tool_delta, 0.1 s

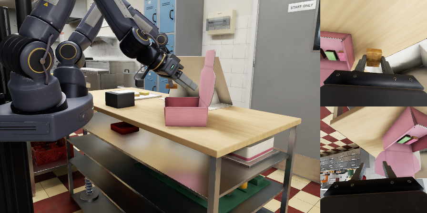R 94 92 793, 76 58 31, -38 0 92, 53. L 56 138 1230, 24 97 0, 1 0 100, 41. Base. Camera 1103, 0 20 98, 100 -1 0

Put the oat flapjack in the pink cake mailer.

R500500500 L492431501501500501497 B500500500
